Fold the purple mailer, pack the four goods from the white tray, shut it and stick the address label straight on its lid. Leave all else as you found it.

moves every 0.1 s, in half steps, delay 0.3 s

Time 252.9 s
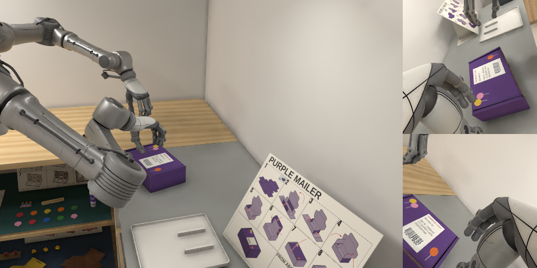C526 R461656552519597518568474569044t514521634i525581636m507581636r489581631e455620439 L440658625500600500425500566040t514477634i525421635m506421635r488421632e341584665

hold
hold
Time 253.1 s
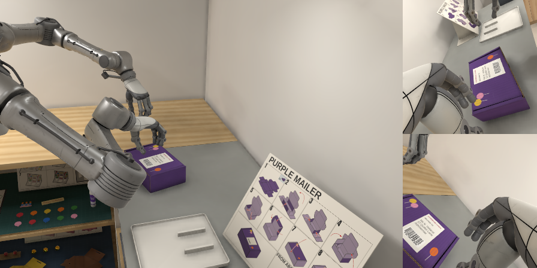C526 R461656552519597518568474569044t514521634i525581636m507581636r489581631e455620439 L440658625500600500425500566040t514477634i525421635m506421635r488421632e341584665

done
